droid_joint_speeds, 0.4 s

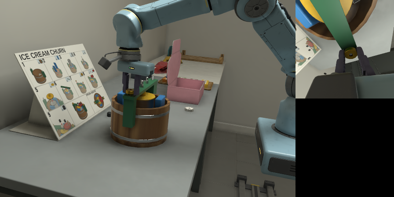R joints -50 50 -46 76 13 82 80, 603 265 191, 0 0 -100, -98 21 0, 27. Torso joints 515. Base. Camera 320 1040 407, 26 -92 -28, -95 -29 7

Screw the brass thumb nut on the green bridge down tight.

[-0.13, 0.10, -0.31, 0.05, 0.20, 0.13, 0.72, 0.71, 0.000, 0.000, 0.000, 0.000]
